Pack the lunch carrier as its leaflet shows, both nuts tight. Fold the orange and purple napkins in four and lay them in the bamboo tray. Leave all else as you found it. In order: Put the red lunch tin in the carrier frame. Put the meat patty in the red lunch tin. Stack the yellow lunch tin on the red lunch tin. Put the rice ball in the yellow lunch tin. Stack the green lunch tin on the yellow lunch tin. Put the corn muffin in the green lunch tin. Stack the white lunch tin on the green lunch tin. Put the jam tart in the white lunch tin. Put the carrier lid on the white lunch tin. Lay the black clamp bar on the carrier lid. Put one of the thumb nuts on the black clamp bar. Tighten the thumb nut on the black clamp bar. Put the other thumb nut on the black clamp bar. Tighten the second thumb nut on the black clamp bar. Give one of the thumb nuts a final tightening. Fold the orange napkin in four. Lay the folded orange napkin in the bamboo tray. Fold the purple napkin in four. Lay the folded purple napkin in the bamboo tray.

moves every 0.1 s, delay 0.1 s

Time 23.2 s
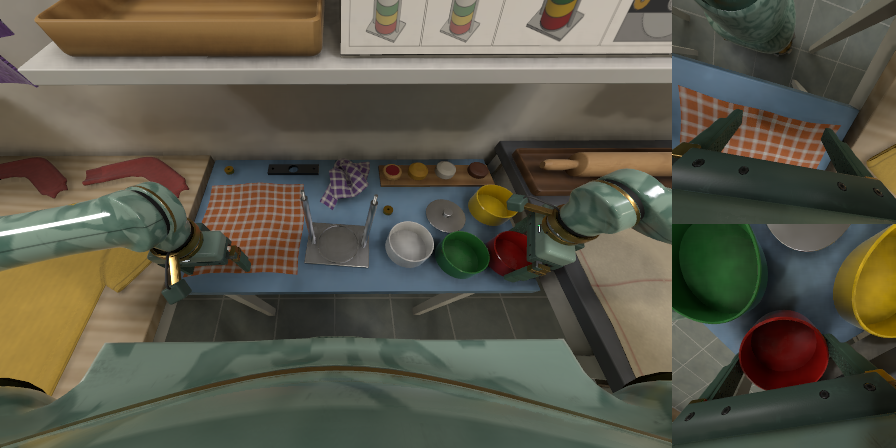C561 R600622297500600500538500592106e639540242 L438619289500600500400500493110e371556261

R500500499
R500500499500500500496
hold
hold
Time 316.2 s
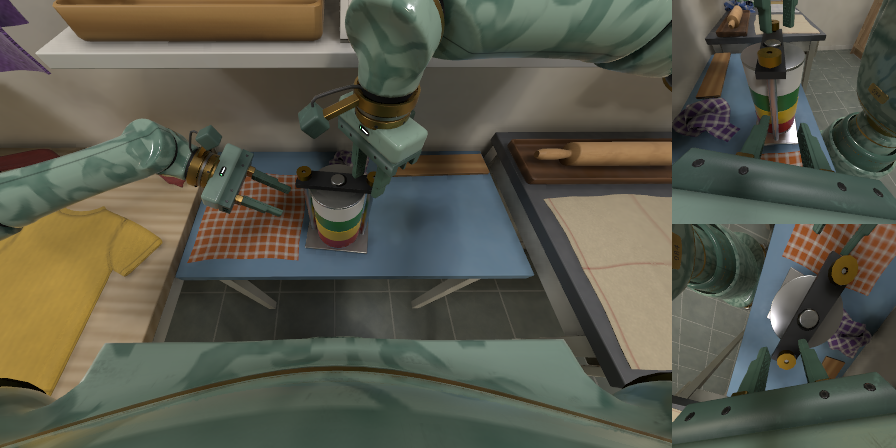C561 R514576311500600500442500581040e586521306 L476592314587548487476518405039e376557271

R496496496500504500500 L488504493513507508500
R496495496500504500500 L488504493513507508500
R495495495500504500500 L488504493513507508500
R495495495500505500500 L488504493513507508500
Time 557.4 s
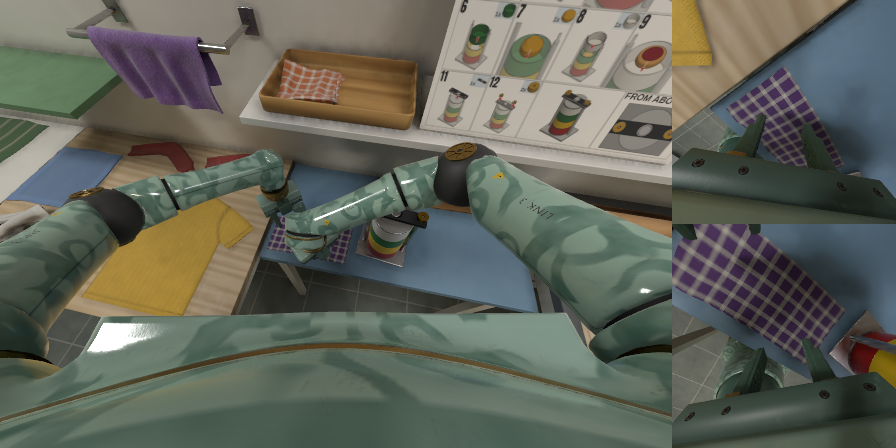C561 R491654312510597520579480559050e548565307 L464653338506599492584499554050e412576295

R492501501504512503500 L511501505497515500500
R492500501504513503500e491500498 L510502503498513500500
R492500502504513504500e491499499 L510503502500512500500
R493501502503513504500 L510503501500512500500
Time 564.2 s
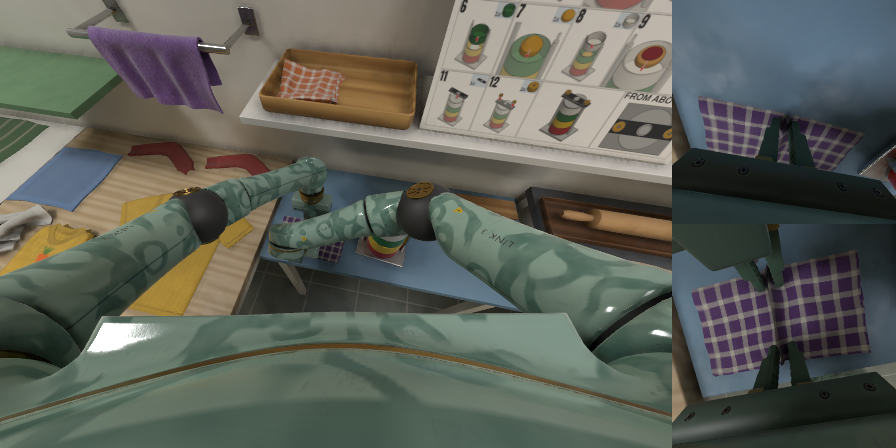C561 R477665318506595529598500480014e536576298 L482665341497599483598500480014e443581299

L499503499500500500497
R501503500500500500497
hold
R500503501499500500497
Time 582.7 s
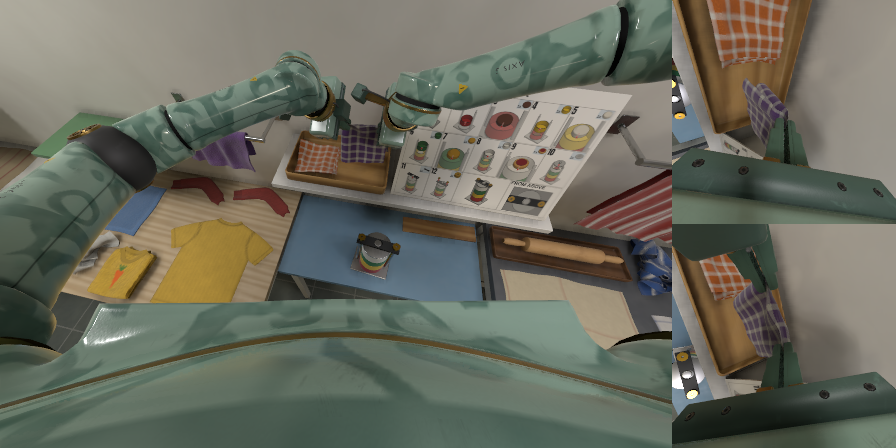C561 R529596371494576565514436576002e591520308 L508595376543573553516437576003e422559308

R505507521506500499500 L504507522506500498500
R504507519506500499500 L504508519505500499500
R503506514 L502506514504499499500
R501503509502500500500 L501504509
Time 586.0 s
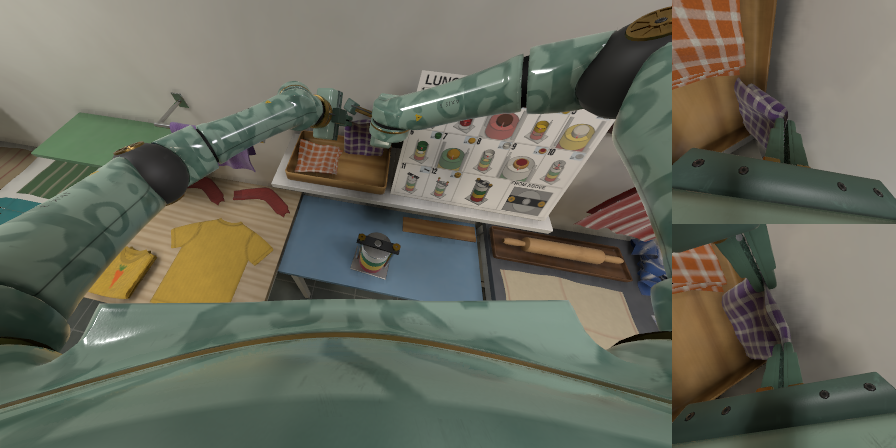C561 R531606387506565576513424564002e580532314 L510606393554560559513425565003e431566308

R498504489497499502500 L498504489496498502500
R498505490497499502500 L498505490497499502500
R498505491497499502500 L497505491498499502500
R498506491498499502500 L498505491498499501500
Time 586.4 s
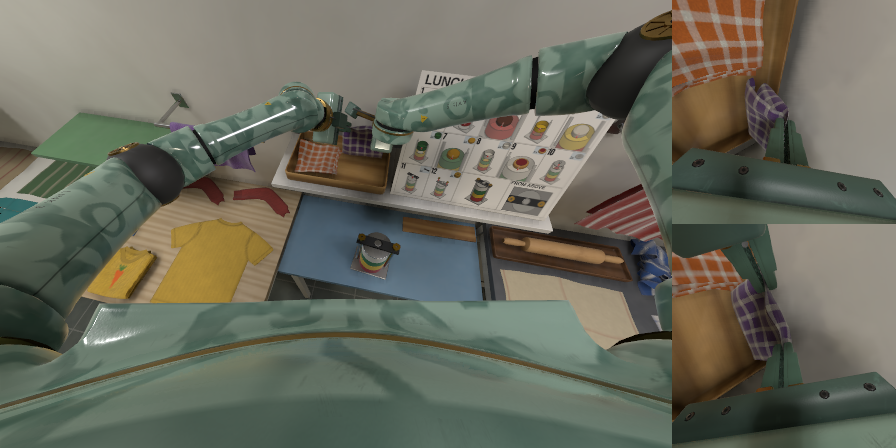C561 R530608383503569573514428568002e582532313 L509608389551565557514429569003e429566307

R499506492499499501500 L498506492498499501500
R499506493499499501500 L499506492499499502500
R498506493499499501500 L499506492499499502500
R498506492499499501500 L499506493499499501500
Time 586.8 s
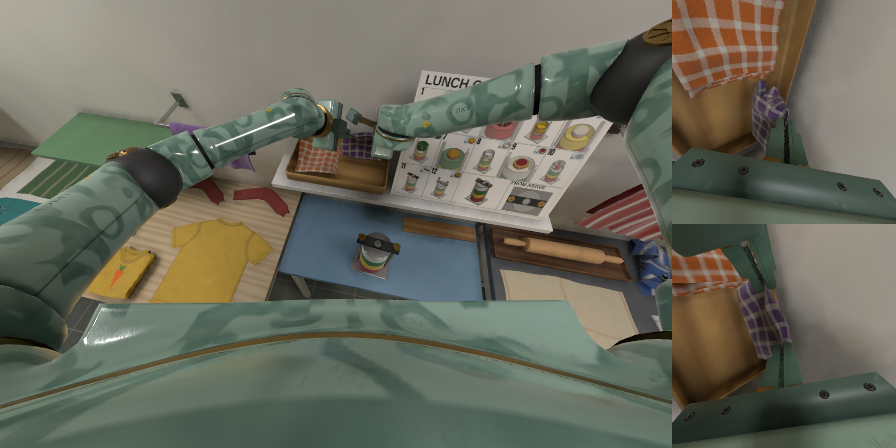C561 R529611380500571571514430570002e584533312 L508610386549567556514431571003e428567306

R499506492499499501500e502501500 L498506493499499501500
R499507493499499501500e500501500 L499507492499499501500
R499507493499499501500 L499507492499499501500
R498507493498499501500 L498507493499499501500
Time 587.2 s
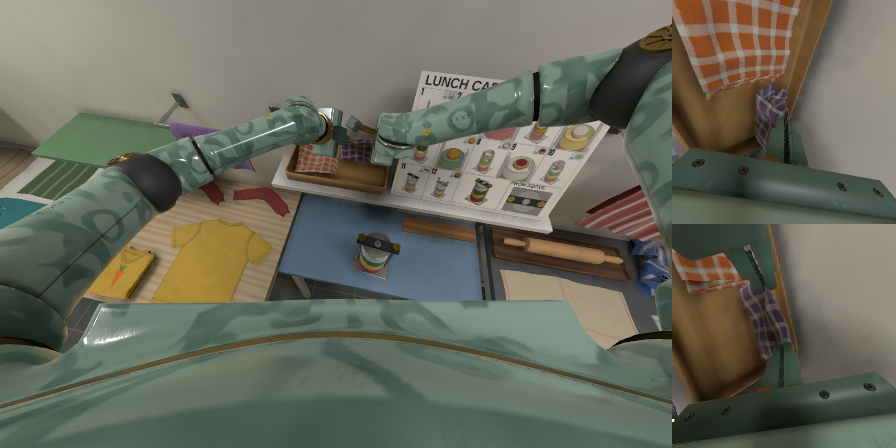C561 R529614377498572569515432572002e584534312 L508614382546569555515433572003e427569305

R499507493498499501500 L499507493498500501500
R499507493498500501500 L499507493498500501500
R499507493498500501500 L498507493498500501500
R498506493498500501500 L498506493498500501500
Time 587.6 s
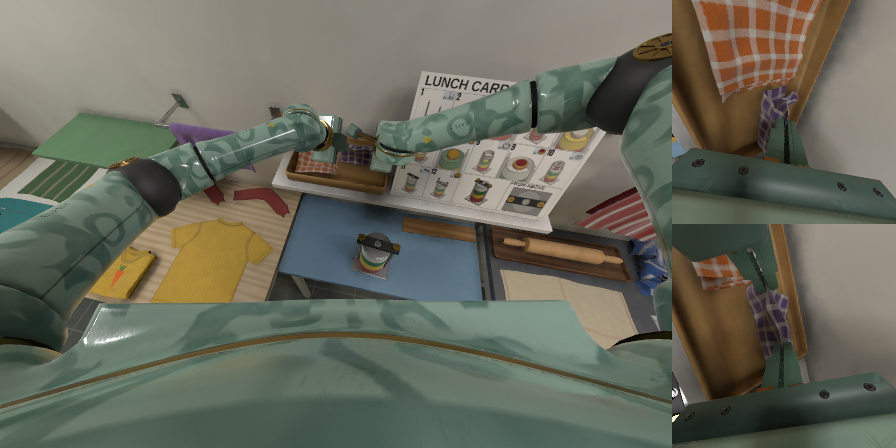C561 R528618374496574567515434574002e585536312 L507618379545571554515435574003e426571304

R498506493498500501500 L499506493498499501500
R499507493498499501500 L499507493498499501500
R499507493497499501500 L499507493497500500500
R499507493497500501500 L499506493497500500500
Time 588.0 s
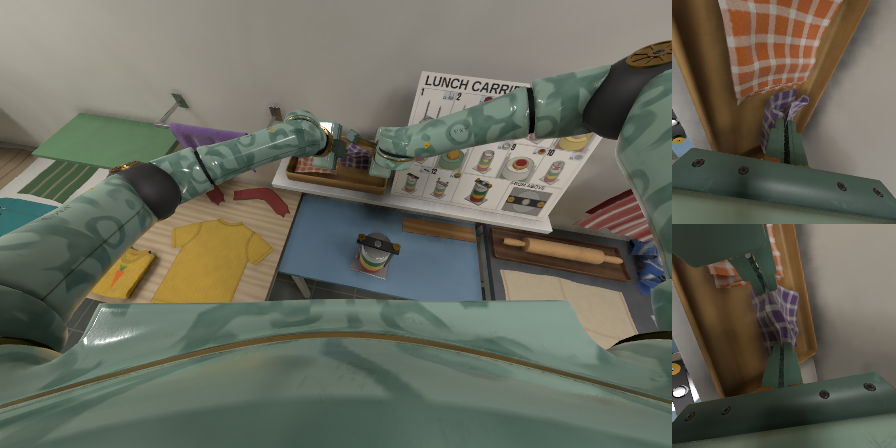C561 R527621371494576565515436576002e586538312 L507621376543574552515437576003e426572304

R498507493497500501500 L499506493497500501500
R498507493497500501500 L498507493497500501500
R498507493497500501500 L498507493497500501500
R499507493497500501500 L499507493497500501500
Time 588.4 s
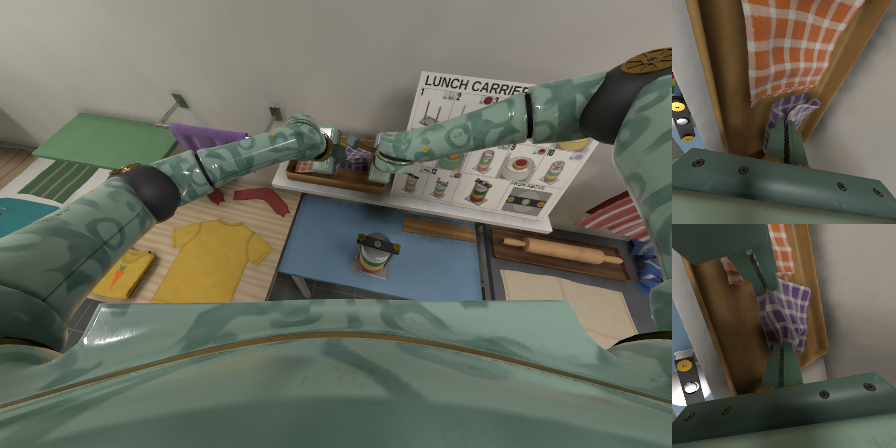C561 R527624368493579561516440579002e586539312 L506624373543576549516441579003e425572303

R499507493497500501500 L499507493497500501500
R499507494497499501500 L499508493497500501500
R499507494496499500500 L499507493496500501500
R498507494496500500500 L499507494496500501500
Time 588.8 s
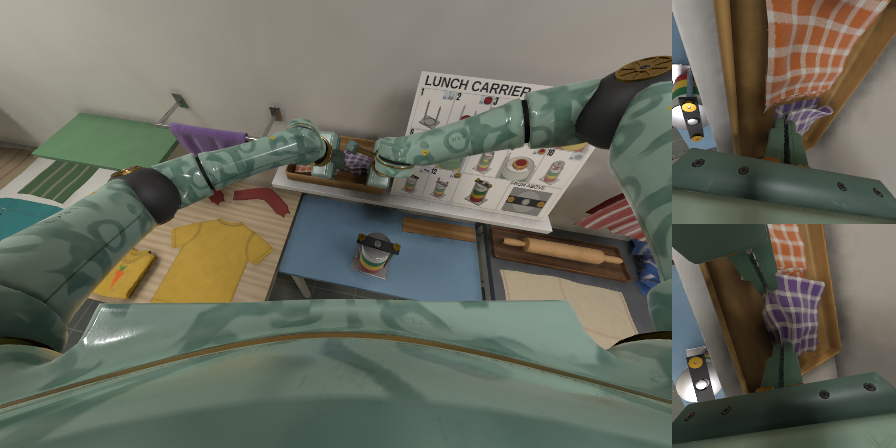C561 R526628365492581558517444581002e586541312 L505627371541579545517445582003e425573303

R498507494497500501500 L499506495497500501500
R499505495498500501500 L499505495498500500500
R500502497 L499503497498500500500
R500501499499500500500
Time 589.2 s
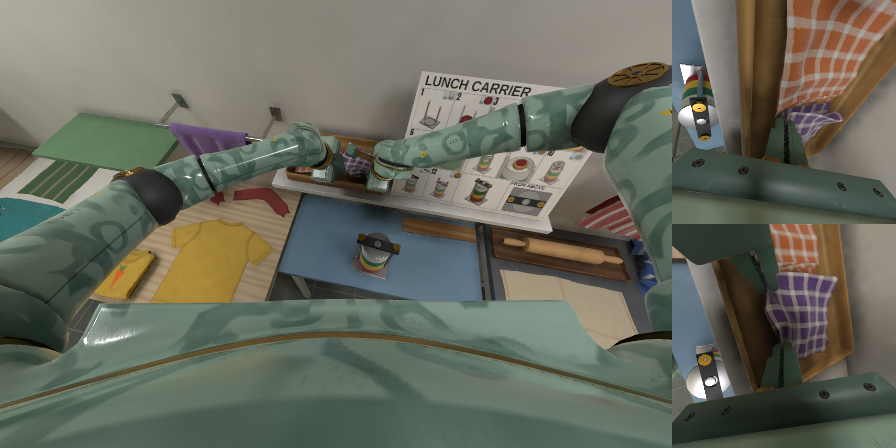C561 R526631363491584554517448584002e586542311 L505630368541582541517449584003e425574303

hold
L500500500
R500500499
hold
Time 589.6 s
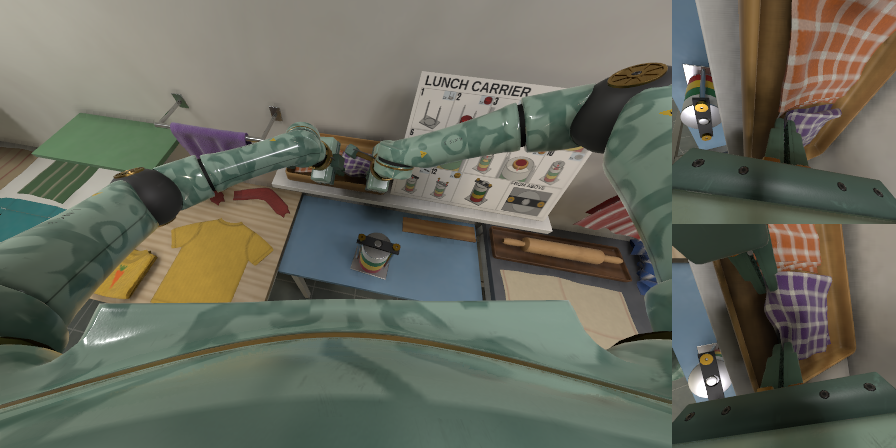C561 R526631363491584553517449584002e586542311 L505631368541582540517450585003e425574303

hold
hold
R500500500500500500513 L500499500500500500512
hold
R501499501 L500498501
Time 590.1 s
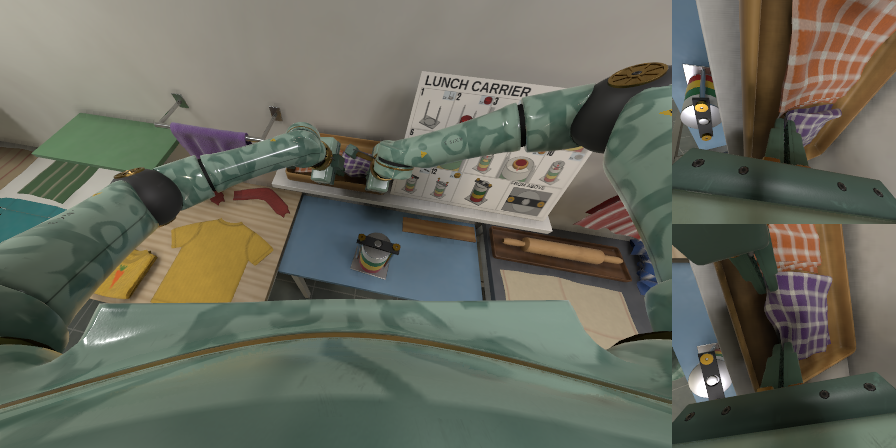C561 R526631363491584553517449584004e586542312 L505631368540582540517450585011e425574303

R500497502 L501497501
hold
R500498500 L500499500
hold
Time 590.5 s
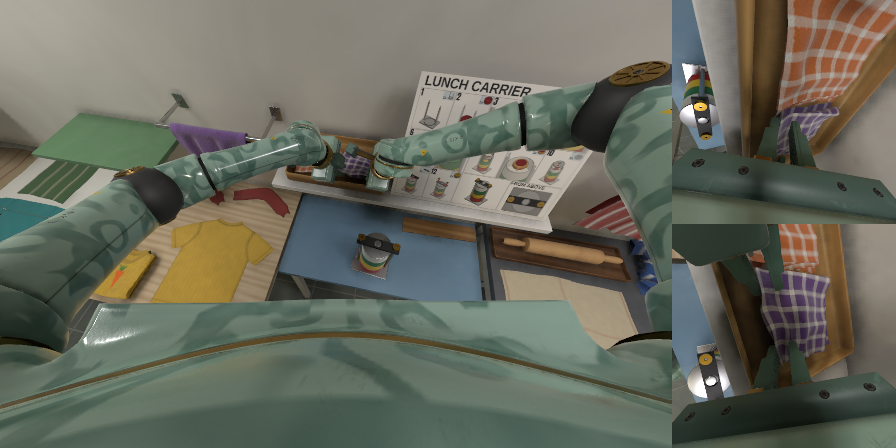C561 R526630363491584553517449584015e586542312 L505630368541582540517450585015e426573303

hold
R500500500
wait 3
R500497498 L499497499
R500494496 L497495498
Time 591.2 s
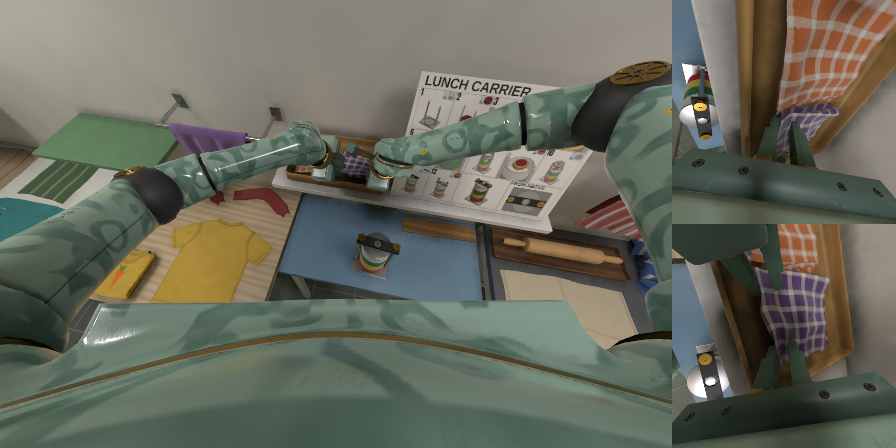C561 R526630363491584553517449584015e586542312 L505630369541582540517450585015e426573303

R501492494 L496492496
R501490492 L496490494
R501489493 L495489494
R501489493 L494489494
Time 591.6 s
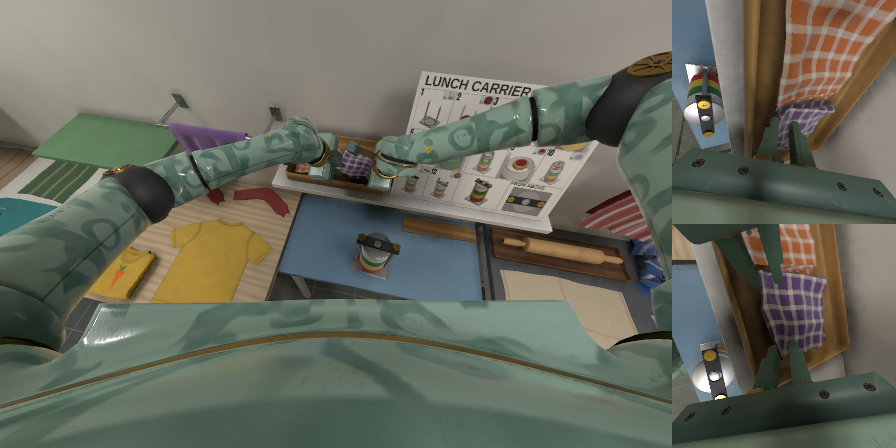C561 R526626361491584553517449584015e587540311 L503626367540582540517450585015e423572303

R501489492 L495489495
R501489493e502488500 L495490495
R501491495e500491500 L497492495
R501494496 L497494497
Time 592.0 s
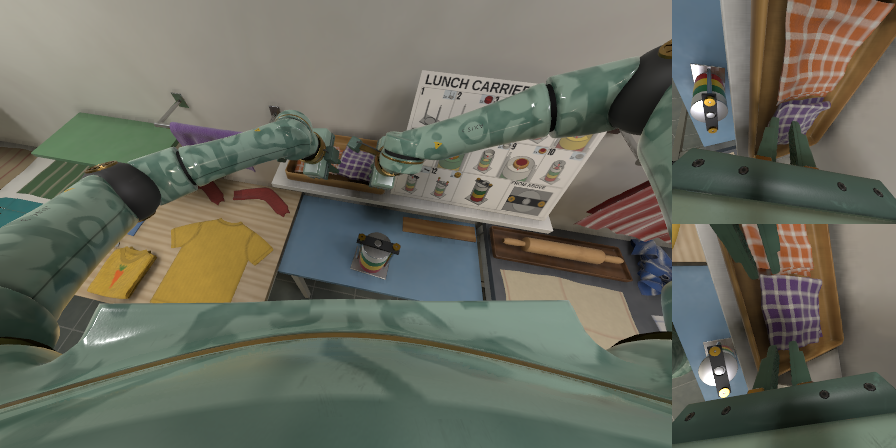C561 R527621358491584553517449584015e589535311 L501621365541582540517450585015e419570303

R500496497 L498496499
L500499499
hold
hold
hold
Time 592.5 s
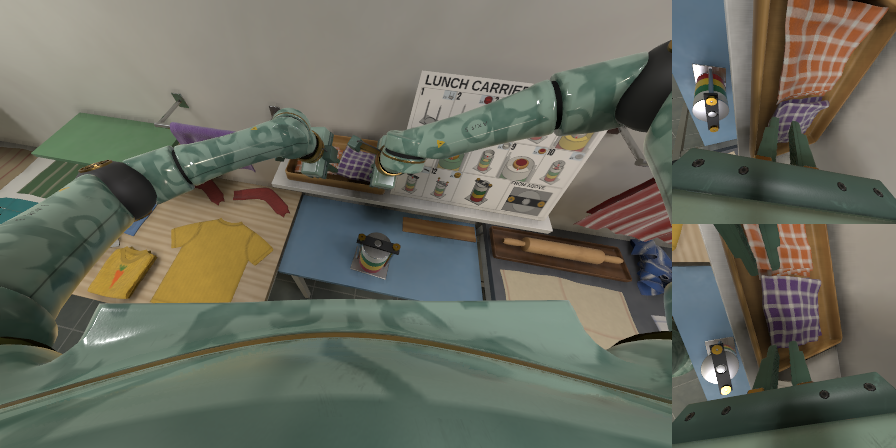C561 R527620357491584553517449584015e590534310 L501620364540582540517450585015e417570302

R501497497500500500540 L497497497501500500540
R501495494500500500540 L494494494501500500540
R501492490501500500540 L490491491500500500525
R500490487501500500540 L487488489
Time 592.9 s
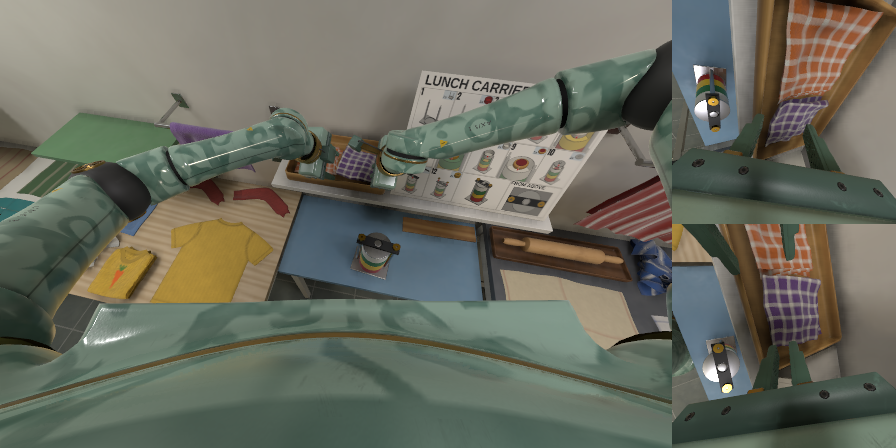C561 R527619355491584553517449584015e590533310 L499619363541582541517449585057e415570302

R501490486500500500540 L486487488
R501490486500500500540 L486487488
R502490487500500500513 L486488489
R503490486 L485489489
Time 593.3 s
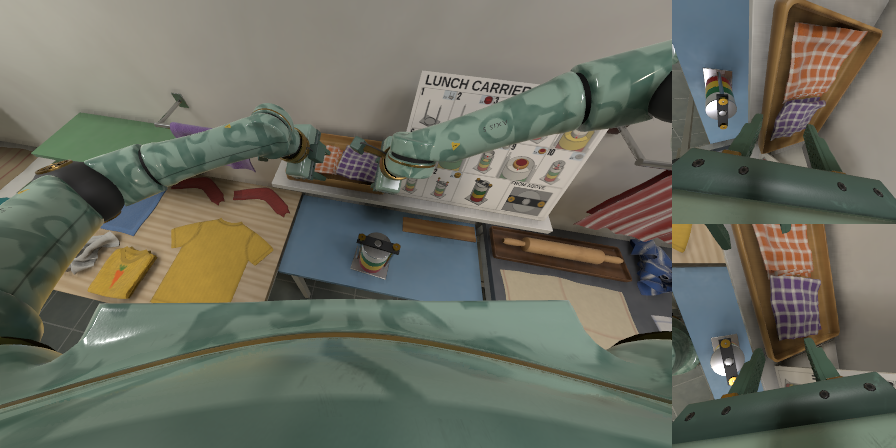C561 R527614349491584554517448584055e593530309 L493613358541582541517449585057e408567300

R503490485 L483489487
R504491483 L480489486
R505491482 L478489486
R506491481 L478490486
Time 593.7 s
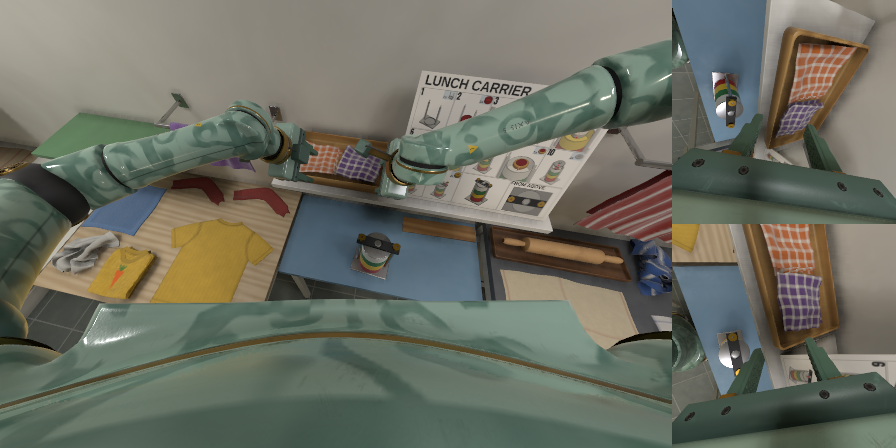C561 R529610342491584554517448584058e596527307 L484608352541582541517449585057e399564296

R507492481 L478490486
R508492481e505490495 L478490486
R508492481e505489495 L478491486
R507492482e508494494 L478491487
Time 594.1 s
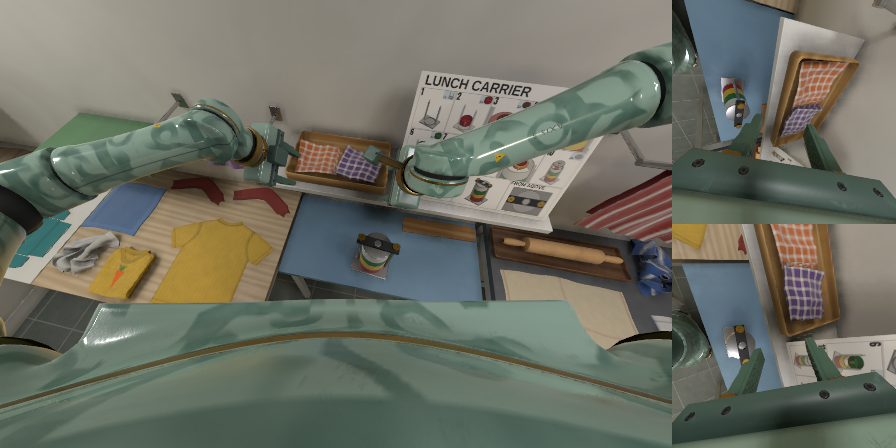C561 R533606334491584554517448584058e599523305 L474604346541582541517449585057e389561290

R506494485 L482493489
R504496489 L488495492
R502498495 L495497496
R501499499
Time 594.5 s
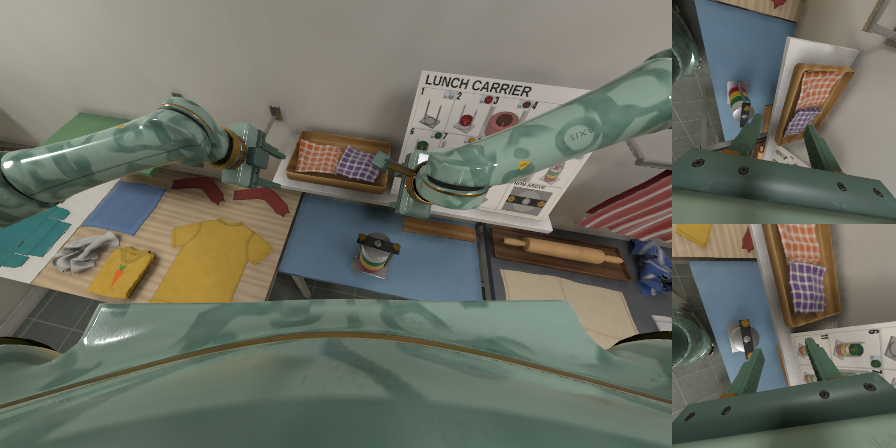C561 R535604329491584554517448584058e602521303 L467601342541582541517449585057e382557284

hold
L500500500
hold
hold
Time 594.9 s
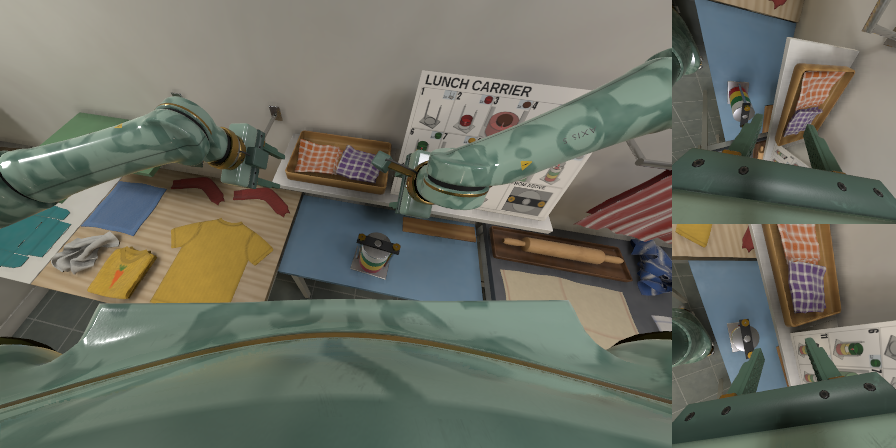C561 R535604328491584553517448584058e602521302 L467601342541582541517450585057e382557283

hold
hold
hold
hold
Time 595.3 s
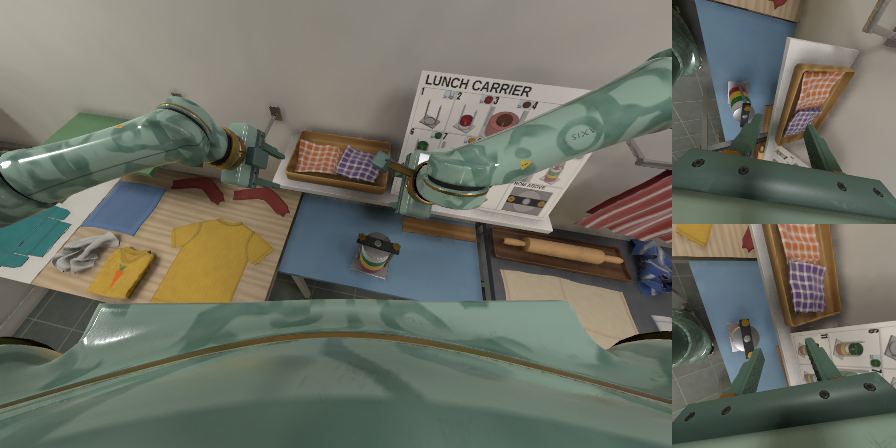C561 R535604328491584553517448584058e602521303 L467601342541582541517450585057e382557283

hold
hold
hold
hold
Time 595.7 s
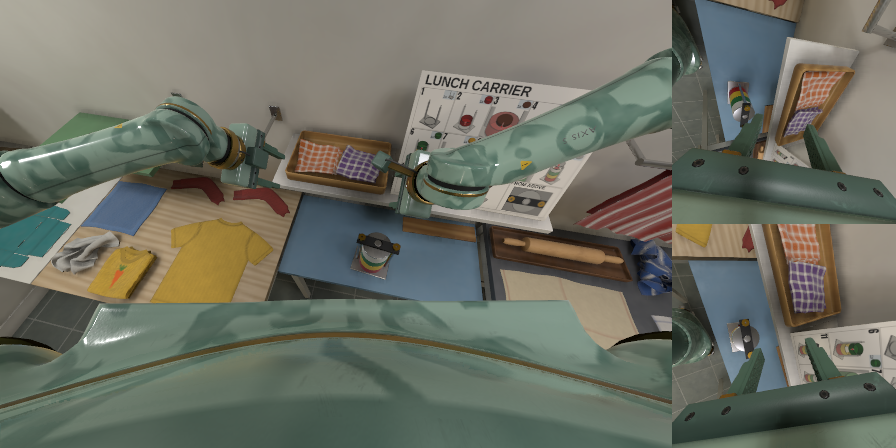C561 R535604328491584553517449584058e602521303 L467601342541582541517450585057e382557283

done
